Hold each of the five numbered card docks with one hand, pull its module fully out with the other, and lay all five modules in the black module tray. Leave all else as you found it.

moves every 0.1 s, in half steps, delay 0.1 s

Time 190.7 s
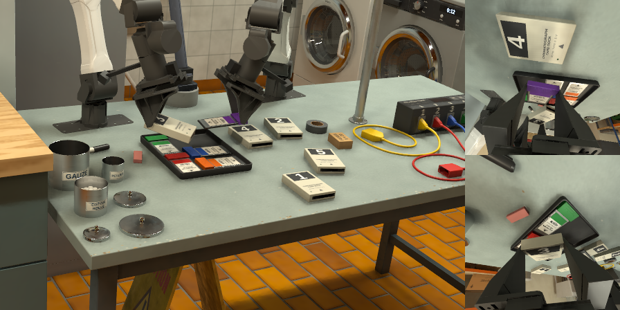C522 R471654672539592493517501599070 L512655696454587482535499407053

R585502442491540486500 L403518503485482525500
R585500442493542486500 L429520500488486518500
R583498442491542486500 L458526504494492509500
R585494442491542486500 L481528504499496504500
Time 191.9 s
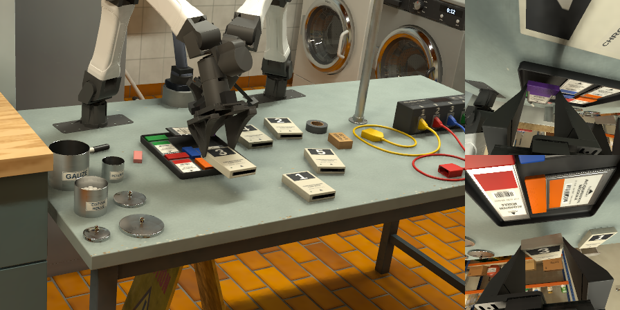C522 R511660644529584453585500553070 L495664696445578470546498411053

R566512458492532490500
R552524466492522490500
R529540479
R512548490496506497500
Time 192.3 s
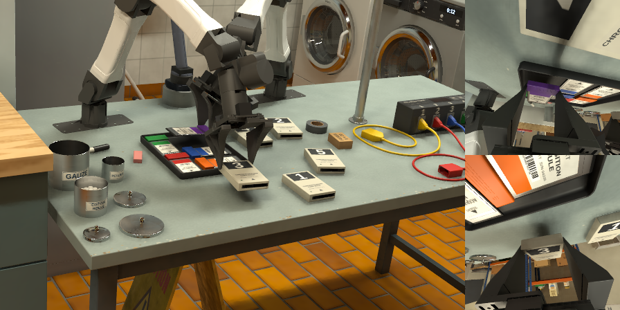C522 R518665639524582448592498540070 L495664696445578470546498411053

R505540495
R505528497496502499510
R505516495
hold
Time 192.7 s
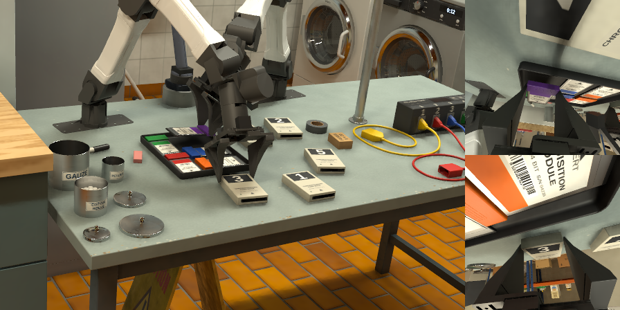C522 R519671638524582447592498539075 L495664697445578470546498411053

hold
R498512502500502502500
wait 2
L502516500502500502500
L506520501499502504500
L508516502497502505500
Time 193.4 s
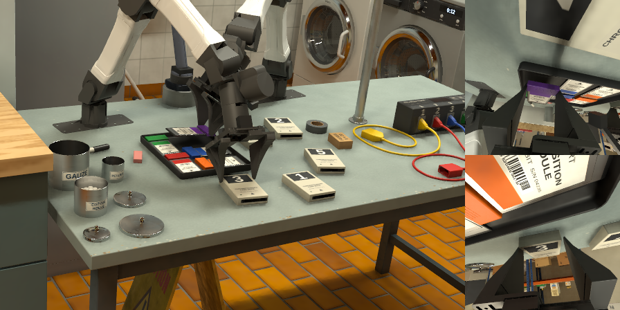C522 R519670638525581447592497539075 L496664696445578470547498412053

L514510503495502503500
L521520508500500498500
L520530512506500493500
L508516502504502493500
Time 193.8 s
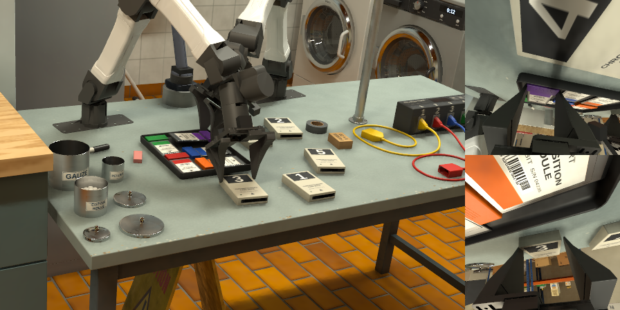C522 R519670638525581447592497539075 L498669698445578471546499411053

L501508494502502492510
L502508492501500494506
hold
hold
